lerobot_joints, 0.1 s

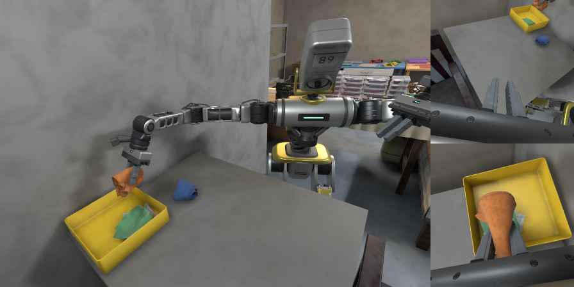R joints 101 85 -89 70 79 -72 11, 451 -667 195, 44 -26 -86, -45 -89 4, 22. L joints 117 74 -81 125 126 -64 -10, 354 142 348, 29 -71 -64, -92 -38 0, 14. Torso joints 335. Base. Camera 982 -187 637, -86 -23 -45, -22 97 -8
{"right_j1.pos": 101.1, "right_j2.pos": 85.3, "right_j3.pos": -89.0, "right_j4.pos": 69.9, "right_j5.pos": 78.8, "right_j6.pos": -72.0, "right_j7.pos": 10.9, "right_grip.pos": 20, "left_j1.pos": 116.9, "left_j2.pos": 73.5, "left_j3.pos": -80.7, "left_j4.pos": 125.0, "left_j5.pos": 126.5, "left_j6.pos": -63.7, "left_j7.pos": -9.7, "left_grip.pos": 13, "t1.pos": 335.5, "forward.pos": 0.0, "left.pos": 0.0, "turn_left.pos": 0.0}

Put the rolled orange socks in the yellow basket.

{"right_j1.pos": 108.5, "right_j2.pos": 83.7, "right_j3.pos": -98.0, "right_j4.pos": 61.4, "right_j5.pos": 81.9, "right_j6.pos": -69.5, "right_j7.pos": 4.2, "right_grip.pos": 18, "left_j1.pos": 116.5, "left_j2.pos": 73.5, "left_j3.pos": -80.2, "left_j4.pos": 124.9, "left_j5.pos": 126.4, "left_j6.pos": -63.8, "left_j7.pos": -9.7, "left_grip.pos": 13, "t1.pos": 335.4, "forward.pos": 0.0, "left.pos": 0.0, "turn_left.pos": 0.0}
